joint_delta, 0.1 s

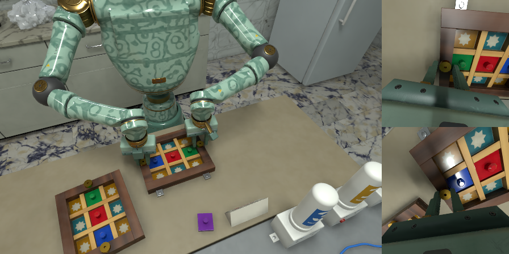R joints 65 27 -79 90 95 -104 103, 470 -116 49, 0 0 -100, 15 99 0, 25. L joints 72 28 -91 97 97 -97 -80, 436 108 52, -1 1 -100, -2 -100 -1, 36. Torso joints 357. Base. Camera 971 -65 761, -65 16 -74, 24 97 1

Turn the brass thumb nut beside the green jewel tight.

R500500500500500500502475 L504502494502499509655464 B500500500
